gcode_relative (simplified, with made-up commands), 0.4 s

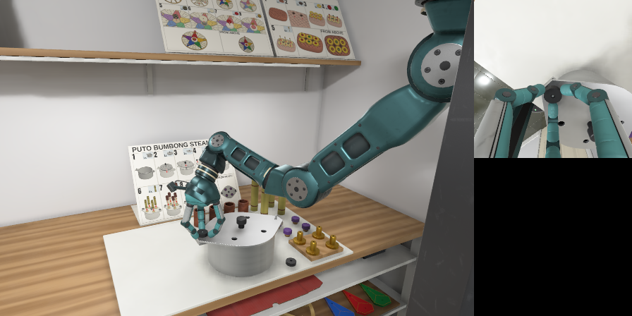R 373 405 127, 1 -1 -100, 65 -76 1, 30, tips 0 -24 151, 20 12 152, -20 12 152. Base. Camera -419 351 573, 96 -4 -28, -4 -100 2

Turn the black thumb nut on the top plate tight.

G91 G1 X-0.3 Y0.6 Z0.1 A0.2 B0.3 C30.2 S20.3
M100 (thumb) 0.0 6.0 -1.4
M100 (index) -8.6 -5.2 -3.3
M100 (middle) 9.2 -4.9 -3.4
